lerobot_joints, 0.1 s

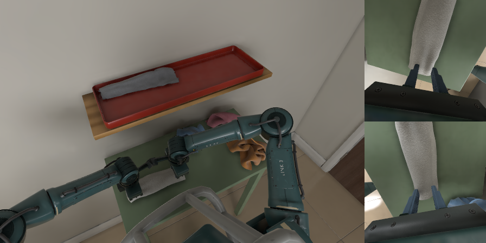R joints 118 30 -119 109 -81 66 -17, 450 -110 61, 17 0 -99, 99 1 17, 32. L joints 117 22 -118 105 101 -66 -13, 449 65 62, 17 1 -99, -99 0 -17, 32. Torso joints 249. Base. Camera 53 44 836, 60 -29 -75, -44 -90 -1
{"right_j1.pos": 117.7, "right_j2.pos": 30.3, "right_j3.pos": -119.1, "right_j4.pos": 109.4, "right_j5.pos": -80.8, "right_j6.pos": 66.4, "right_j7.pos": -17.4, "right_grip.pos": 29, "left_j1.pos": 117.3, "left_j2.pos": 21.7, "left_j3.pos": -118.0, "left_j4.pos": 105.5, "left_j5.pos": 101.4, "left_j6.pos": -66.2, "left_j7.pos": -12.8, "left_grip.pos": 29, "t1.pos": 249.5, "forward.pos": 0.0, "left.pos": 0.0, "turn_left.pos": 0.0}

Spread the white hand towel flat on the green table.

{"right_j1.pos": 114.8, "right_j2.pos": 28.2, "right_j3.pos": -117.5, "right_j4.pos": 99.8, "right_j5.pos": -74.1, "right_j6.pos": 70.6, "right_j7.pos": -26.1, "right_grip.pos": 29, "left_j1.pos": 113.9, "left_j2.pos": 20.2, "left_j3.pos": -116.2, "left_j4.pos": 95.8, "left_j5.pos": 107.7, "left_j6.pos": -70.7, "left_j7.pos": -22.0, "left_grip.pos": 29, "t1.pos": 249.5, "forward.pos": 0.1, "left.pos": 0.0, "turn_left.pos": 0.0}
